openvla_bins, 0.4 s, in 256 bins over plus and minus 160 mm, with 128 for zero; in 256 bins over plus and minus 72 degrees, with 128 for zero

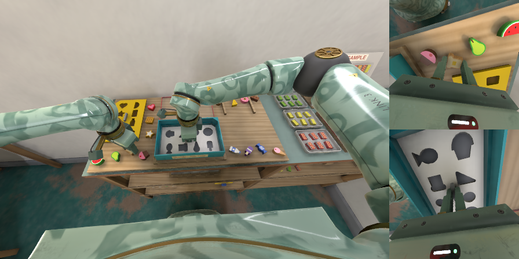R -21 34 514, -1 55 84, -7 -84 54, 7. L -246 74 498, 0 56 83, -91 -34 23, 33. Base. Camera 488, 0 -56 -83

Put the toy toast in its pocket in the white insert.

128 128 128 128 128 128 44 128 128 128 128 128 128 65 128 128 128
